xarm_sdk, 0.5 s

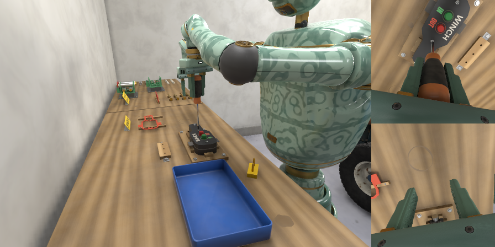R 400 -314 149, 0 0 -100, -100 -2 0, 50. L 428 -66 202, 0 1 -100, 94 34 0, 29. Base. Camera 611 670 375, -17 -92 -35, -98 20 -5
right.set_servo_cartesian([399.9, -314.3, 148.6, 180.0, 0.2, -89.0])
right.set_gripper_position(383)
left.set_servo_cartesian([428.1, -66.0, 202.1, 179.8, -0.6, 110.2])
left.set_gripper_position(224)
base.move(0.0, 0.0, 0.0)

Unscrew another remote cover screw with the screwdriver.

right.set_servo_cartesian([399.7, -314.3, 148.5, 179.9, 0.2, -89.1])
left.set_servo_cartesian([428.4, -66.3, 195.4, 180.1, -0.6, 103.5])
left.set_gripper_position(0)
base.move(0.1, -0.1, 0.0)
